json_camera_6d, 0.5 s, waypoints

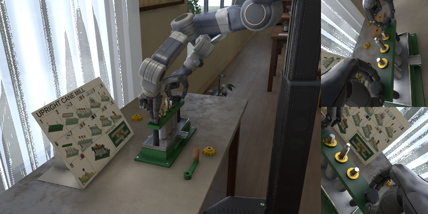R 73 -46 1301, 3 93 38, -100 2 2, 31, tips 13 23 124, 23 68 125, 7 69 125, -10 40 63, -21 39 56. L -20 39 1102, 3 93 38, 16 37 -92, 29, tips 15 -23 125, 24 -68 125, 5 -67 125, -10 -40 63, -21 -39 56. Base. Camera 622, -3 -93 -37
{"right": {"position": [0.073, -0.046, 1.301], "rotation": [-0.014, 0.378, -0.926, -0.999, 0.022, 0.025], "gripper": 0.031, "thumb": [0.013, 0.023, 0.124], "index": [0.023, 0.068, 0.125], "middle": [0.007, 0.069, 0.125], "ring": [-0.010, 0.040, 0.063], "little": [-0.021, 0.039, 0.056]}, "left": {"position": [-0.020, 0.039, 1.102], "rotation": [0.987, -0.090, 0.133, 0.157, 0.366, -0.917], "gripper": 0.029, "thumb": [0.015, -0.023, 0.125], "index": [0.024, -0.068, 0.125], "middle": [0.005, -0.067, 0.125], "ring": [-0.010, -0.040, 0.063], "little": [-0.021, -0.039, 0.056]}, "base": [0.000, 0.000, 0.000]}

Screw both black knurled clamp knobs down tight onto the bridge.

{"right": {"position": [0.074, -0.046, 1.302], "rotation": [0.802, 0.196, -0.564, -0.596, 0.318, -0.737], "gripper": 0.027, "thumb": [0.015, 0.025, 0.124], "index": [0.023, 0.066, 0.125], "middle": [0.007, 0.066, 0.125], "ring": [-0.010, 0.040, 0.066], "little": [-0.021, 0.039, 0.059]}, "left": {"position": [-0.021, 0.037, 1.103], "rotation": [0.458, -0.345, 0.819, 0.888, 0.148, -0.435], "gripper": 0.013, "thumb": [0.015, -0.027, 0.124], "index": [0.024, -0.066, 0.125], "middle": [0.006, -0.068, 0.125], "ring": [-0.010, -0.040, 0.066], "little": [-0.021, -0.039, 0.060]}, "base": [0.000, 0.000, 0.000]}
